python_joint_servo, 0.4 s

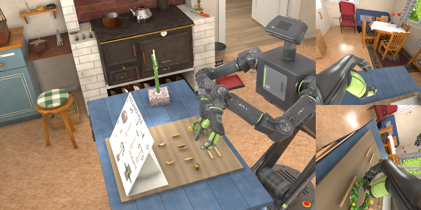R joints 55 40 -53 117 57 -69 -23, 489 -84 54, 46 -10 -88, 20 98 0, 7, tips 15 35 124, 23 57 126, 7 58 125, -10 40 60, -21 40 54. L joints 82 17 -51 76 12 -109 121, 679 205 251, 68 -8 -73, -11 -99 2, 46, tips 15 -16 125, 24 -78 126, 6 -78 125, -10 -40 66, -21 -39 59. Torso joints 368. Base. Camera 1279 1166 1199, -34 -76 -55, -88 46 -9
right.servo_j([0.961, 0.691, -0.927, 2.041, 0.992, -1.210, -0.404])
right.gripper.move(0.007)
right.move_thumb(0.015, 0.035, 0.124)
right.move_index(0.023, 0.057, 0.126)
right.move_middle(0.007, 0.058, 0.125)
right.move_ring(-0.010, 0.040, 0.060)
right.move_little(-0.021, 0.040, 0.054)
left.servo_j([1.427, 0.300, -0.889, 1.319, 0.209, -1.909, 2.118])
left.gripper.move(0.046)
left.move_thumb(0.015, -0.016, 0.125)
left.move_index(0.024, -0.078, 0.126)
left.move_middle(0.006, -0.078, 0.125)
left.move_ring(-0.010, -0.040, 0.066)
left.move_little(-0.021, -0.039, 0.059)
torso.move(0.368)
base.move(0.000, 0.000, 0.000)

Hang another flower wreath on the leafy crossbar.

right.servo_j([1.003, 0.685, -0.910, 2.047, 1.027, -1.251, -0.394])
right.gripper.move(0.000)
right.move_thumb(0.016, 0.042, 0.122)
right.move_index(0.023, 0.053, 0.124)
right.move_middle(0.006, 0.054, 0.124)
right.move_ring(-0.010, 0.040, 0.059)
right.move_little(-0.021, 0.041, 0.052)
left.move_little(-0.021, -0.040, 0.059)
